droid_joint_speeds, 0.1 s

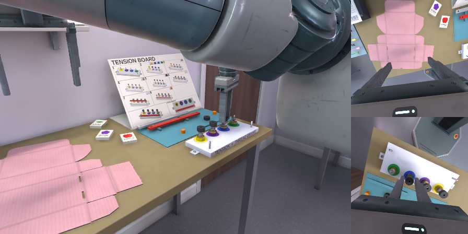R joints 77 34 -86 128 -100 94 72, 450 -115 64, 0 0 -100, -36 93 0, 37. L joints 138 74 -123 113 106 -97 36, 471 474 270, 0 0 -100, 0 -100 0, 128. Torso joints 673. Base. Camera -106 539 380, 75 -56 -35, -60 -80 0

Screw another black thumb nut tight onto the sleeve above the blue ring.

[0.09, 0.01, -0.11, -0.03, 0.02, -0.09, -2.10, 0.71, 0.00, 0.00, 0.00, 0.00, 0.00, 0.00, 0.00, 0.00, 0.001, 0.000, 0.000, 0.00]
